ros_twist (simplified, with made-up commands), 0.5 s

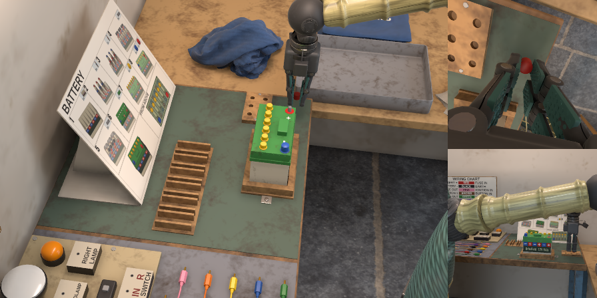R 658 -459 72, 0 0 -100, -91 -42 0, 15. Camera 124 715 1133, 38 -60 -70, -83 -55 2

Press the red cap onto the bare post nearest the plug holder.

twist: {linear: {x: -0.054, y: 0.150, z: 0.162}, angular: {x: 0.00, y: 0.00, z: 0.00}}
gripper: {position: 0.000}
